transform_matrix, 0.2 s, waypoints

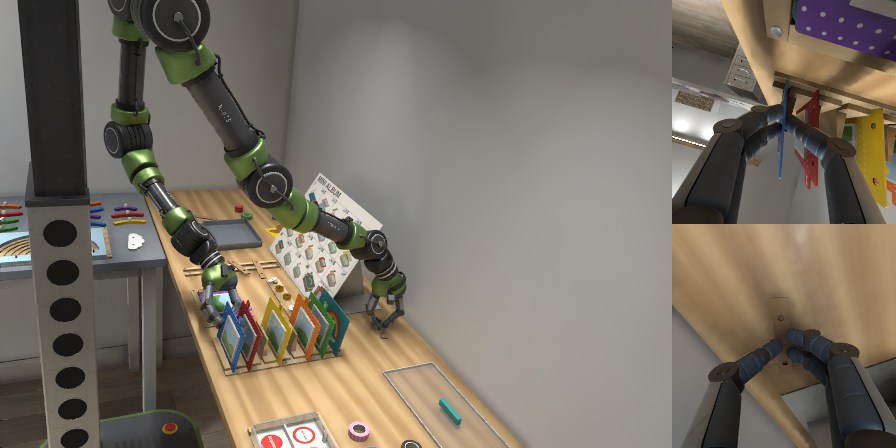R 640 -224 818, 0 -1 -100, -94 34 -1, 2, tips 0 -10 144, 12 10 146, -12 10 146. L 220 -171 854, -11 -84 -54, 98 0 -21, 0, tips 0 7 145, 12 -7 146, -12 -7 147. Base. Camera -90 -1306 1629, 42 82 -39, 91 -40 12
right matrix: -0.339 -0.941 0.005 0.640 -0.941 0.339 -0.007 -0.224 0.005 -0.007 -1.000 0.818; gripper: 0.002; thumb: 0.000 -0.010 0.144; index: 0.012 0.010 0.146; middle: -0.012 0.010 0.146
left matrix: -0.175 0.979 -0.109 0.220 0.548 0.005 -0.837 -0.171 -0.818 -0.206 -0.537 0.854; gripper: 0.000; thumb: 0.000 0.007 0.145; index: 0.012 -0.007 0.146; middle: -0.012 -0.007 0.147
base: 0.000 0.000 0.000

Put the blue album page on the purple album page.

right matrix: -0.338 -0.941 0.004 0.639 -0.941 0.338 -0.007 -0.224 0.005 -0.006 -1.000 0.820; gripper: 0.000; thumb: 0.000 -0.001 0.140; index: 0.012 0.003 0.143; middle: -0.012 0.003 0.143
left matrix: -0.175 0.979 -0.108 0.221 0.548 0.005 -0.837 -0.168 -0.818 -0.206 -0.537 0.859; thumb: 0.000 -0.002 0.140; index: 0.012 0.001 0.143; middle: -0.012 0.002 0.143
